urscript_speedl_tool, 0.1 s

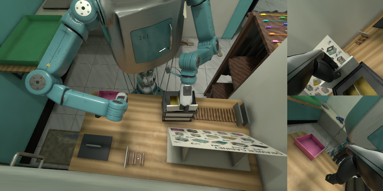R -149 714 328, 0 100 0, 5 0 100, 48, tips 15 15 124, 21 78 125, 4 78 125. L 145 660 298, 4 100 0, 4 0 100, 2, tips 15 -38 124, 21 -55 125, 4 -55 125. Base. Camera 878, -5 88 48, 100 6 0

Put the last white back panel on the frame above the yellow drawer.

speedl(in_tool([0.000, 0.000, 0.000, 0.00, 0.00, 0.00]), a=5) # right
rq_move(128) # right
set_thumb([0.000, 0.000, 0.000]) # right
set_index([0.000, 0.000, 0.000]) # right
set_middle([0.000, 0.000, 0.000]) # right
speedl(in_tool([-0.001, 0.004, 0.021, 0.08, 0.03, 0.04]), a=5) # left
rq_move(255) # left
set_thumb([0.000, 0.000, 0.000]) # left
set_index([0.000, 0.000, 0.000]) # left
set_middle([0.000, 0.000, 0.000]) # left
set_base([0.000, 0.000, 0.00])
